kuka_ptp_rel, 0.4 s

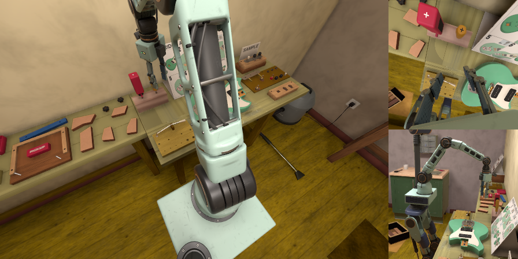R joints 8 28 5 89 -3 63 -34, 556 -38 216, 0 0 -100, 53 -85 0, 60. Torso joints 418. Base. Camera -18 101 670, 48 -27 -83, -49 -87 0

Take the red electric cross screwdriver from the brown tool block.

PTP_REL {A1 -9.16, A2 9.39, A3 -3.80, A4 -21.01, A5 1.50, A6 11.94, A7 27.42}
GRIP(76.2)
